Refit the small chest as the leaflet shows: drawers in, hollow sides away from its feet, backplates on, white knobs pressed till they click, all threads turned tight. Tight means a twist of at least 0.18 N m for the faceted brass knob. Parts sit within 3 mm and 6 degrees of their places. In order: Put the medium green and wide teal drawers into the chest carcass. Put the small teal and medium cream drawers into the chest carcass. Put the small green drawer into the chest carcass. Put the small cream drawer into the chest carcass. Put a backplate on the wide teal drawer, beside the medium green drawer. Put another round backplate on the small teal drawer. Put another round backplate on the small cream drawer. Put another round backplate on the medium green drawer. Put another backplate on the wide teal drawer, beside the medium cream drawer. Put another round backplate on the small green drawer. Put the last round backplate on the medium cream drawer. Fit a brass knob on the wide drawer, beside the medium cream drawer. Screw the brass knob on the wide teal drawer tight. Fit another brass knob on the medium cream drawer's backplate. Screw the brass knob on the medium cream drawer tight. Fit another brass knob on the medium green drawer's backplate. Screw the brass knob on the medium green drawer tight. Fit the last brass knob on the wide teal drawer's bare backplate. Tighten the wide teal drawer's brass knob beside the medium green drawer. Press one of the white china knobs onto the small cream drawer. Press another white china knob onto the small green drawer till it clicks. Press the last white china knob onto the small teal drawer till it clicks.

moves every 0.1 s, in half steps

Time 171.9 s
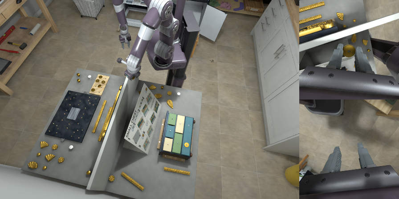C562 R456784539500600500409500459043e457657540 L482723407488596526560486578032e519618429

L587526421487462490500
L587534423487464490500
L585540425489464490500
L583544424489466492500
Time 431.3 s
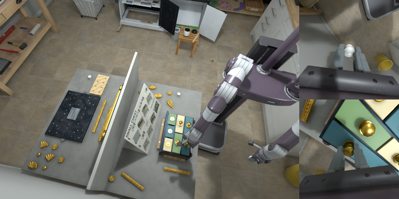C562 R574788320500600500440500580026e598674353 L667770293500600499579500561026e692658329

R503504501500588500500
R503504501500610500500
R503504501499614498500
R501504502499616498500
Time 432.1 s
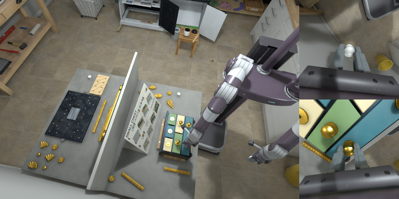C562 R574788319500600501578500562026e598674352 L668770292500600499579500561026e692658328

R503502503497616499500
R503502503500616500500
R503502503500616500500
R504502505499616498500
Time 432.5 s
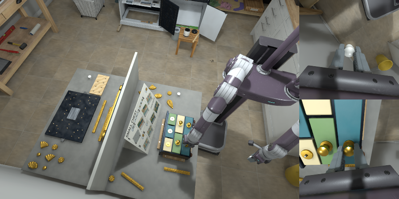C562 R574788319500600500599500485026e599674353 L667770293500600499579500561026e692658328

R504502505499616498500
R504502505499616498500
R506502504499616498500
R505502502499616498500
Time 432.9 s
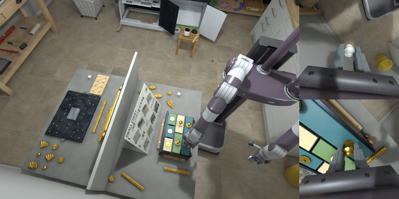C562 R574788320500600500555500417026e598674353 L667770292500600499579500561026e692658329

R505502502499616498500
R505502502497616499500
R505502502497616499500
R505502502497616499500
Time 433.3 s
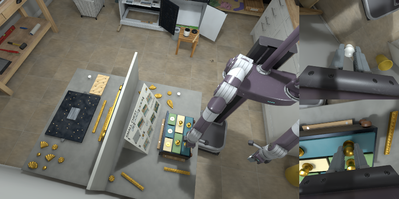C562 R574788320500600500476500403026e598674353 L667770293500600499579500561026e692658328

R505502502499616498500
R504502501499616498500
R504502501497616499500
R504502501497616499500
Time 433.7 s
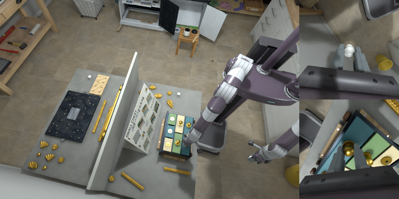C562 R574788320500600500412500452026e598674353 L667770293500600499579500561026e692658328

R504502501499616498500
R504502501500616500500
R503502501500608500500
R503502501500570500500
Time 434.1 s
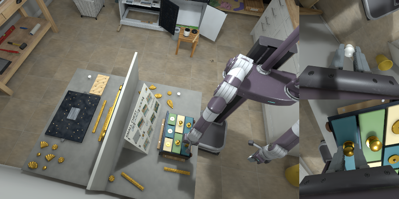C562 R574788320500600500405500531026e598674353 L667770293500600499579500561026e692658328

R503502501500528500500
hold
hold
R503502501500500500510
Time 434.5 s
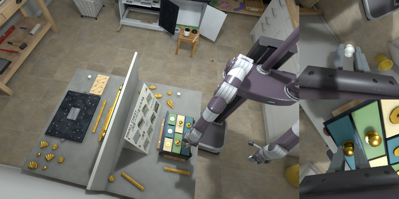C562 R574788320500600500409500542026e598674353 L667770293500600499579500561026e692658328

hold
hold
R503498501
R503496503498498501500
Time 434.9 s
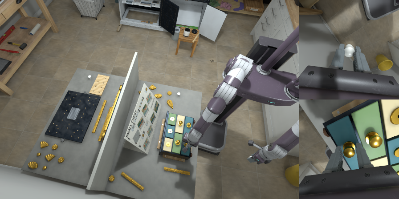C562 R574789320500600500409500542036e598674352 L667770292500600500579500561026e692658329

R503494503498484501500
R503492501500466500500
R502492499500434500500
R502496499500408500500
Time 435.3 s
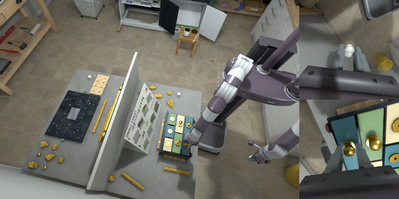C562 R574788320500600500402500518036e598673353 L667770293500600499579500561026e692658329

R503498501500394500500
R501498502500392500500
R501498504501392502500
R503498503501390502500
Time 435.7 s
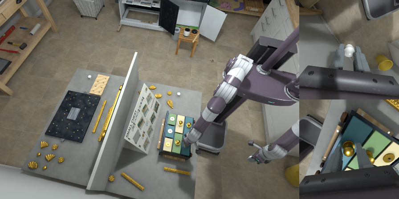C562 R574788320501600500417500444036e598674353 L667770292500600499579500561026e692658329

R503498501501392502500
R503498501500392500500
R503498501500392500500
R503496501501392502500
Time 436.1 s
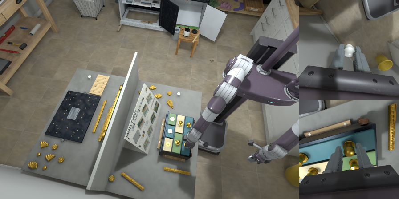C562 R574788320501600500481500402036e598674353 L667770292500600499579500561026e692658329

R503496501501392502500
R503498501501392502500
R503498501501392502500
R503498501501392502500
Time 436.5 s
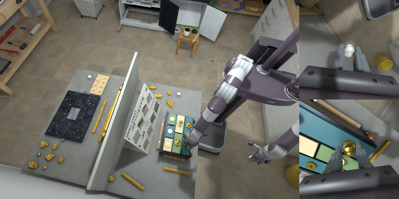C562 R574788320500600500556500417036e598674353 L667770293500600499579500561026e692658329

R503498501502392499500
R503498501502390499500
R501498502501392502500
R503498501499392503500
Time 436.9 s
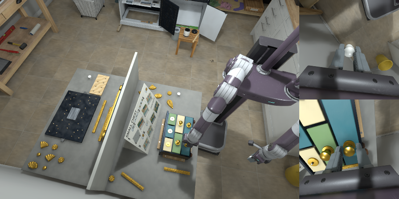C562 R574788320500600500598500481036e598674353 L667770292500600499579500561026e692658329

R503498503501392502500
R503496503501390502500
R503496501500392500500
R503498501500392500500
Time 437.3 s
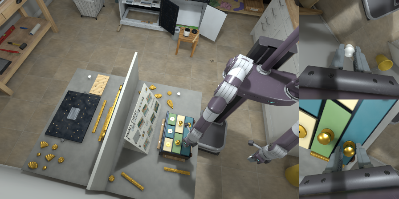C562 R574788320500600500583500556036e598673353 L667770293500600499579500561026e692658329

R503498501501392502500
R503498501501392502500
R503496501501390502500
R503498501501392502500
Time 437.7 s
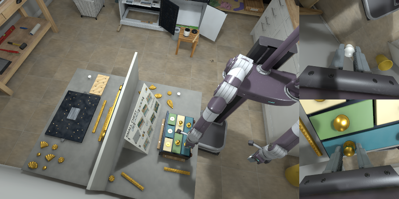C562 R574788320500600500518500598036e598673353 L667770292500600499579500561026e692658329

R503498501500392500500
R503498501500398500500
R501498502500436500500
R503498501500476500500
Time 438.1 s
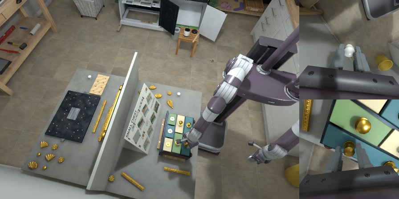C562 R574788320500600500454500589036e598674353 L667770292500600499579500561026e692658329

hold
hold
R503496503501500502464
hold
